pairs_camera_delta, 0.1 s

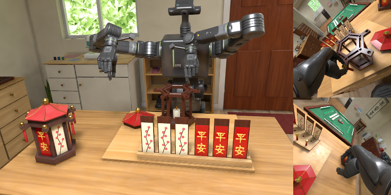R -162 -100 1094, 4 95 31, -20 31 -93, 19, tips 15 23 124, 15 71 126, 7 43 74, -10 40 66, -22 39 60. L 213 -86 1215, 5 95 31, 20 -32 93, 8, tips 15 -30 124, 16 -61 126, 7 -45 63, -10 -43 56, -22 -42 51. Base. Camera 589, -6 -93 -37

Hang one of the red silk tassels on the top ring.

R: position x=+0 y=+0 z=+0 rotation rx=-0.1 ry=+0.0 rz=+0.0 grip=-1 thumb thumb_x=+0 thumb_y=+0 thumb_z=+0 index index_x=-1 index_y=-1 index_z=+0 middle middle_x=+0 middle_y=+0 middle_z=+0 ring ring_x=+0 ring_y=+0 ring_z=+0 little little_x=+0 little_y=+0 little_z=+0 | L: position x=+0 y=-19 z=-10 grip=+10 thumb thumb_x=+0 thumb_y=+7 thumb_z=+0 index index_x=-1 index_y=-9 index_z=+0 middle middle_x=+0 middle_y=-1 middle_z=+4 ring ring_x=+0 ring_y=+1 ring_z=+2 little little_x=+1 little_y=+2 little_z=+3 | base forward=+0 left=+0 turn_left=+0.0
